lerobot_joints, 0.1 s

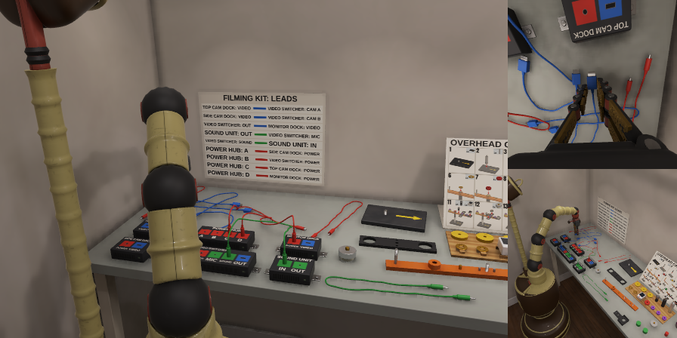R joints -34 26 16 72 -1 63 36, 605 382 879, 4 0 -100, 2 100 0, 19. Torso joints 25. Base. Camera -564 -446 1489, 86 40 -33, 41 -91 -4
{"j1.pos": -34.0, "j2.pos": 26.0, "j3.pos": 16.5, "j4.pos": 71.9, "j5.pos": -1.2, "j6.pos": 63.4, "j7.pos": 35.7, "grip.pos": 14, "t1.pos": 24.7, "forward.pos": 0.0, "left.pos": 0.0, "turn_left.pos": 0.0}

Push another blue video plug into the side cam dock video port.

{"j1.pos": -35.2, "j2.pos": 21.3, "j3.pos": 15.6, "j4.pos": 73.4, "j5.pos": -4.3, "j6.pos": 63.2, "j7.pos": 36.7, "grip.pos": 11, "t1.pos": 24.8, "forward.pos": 0.0, "left.pos": -0.1, "turn_left.pos": 0.0}
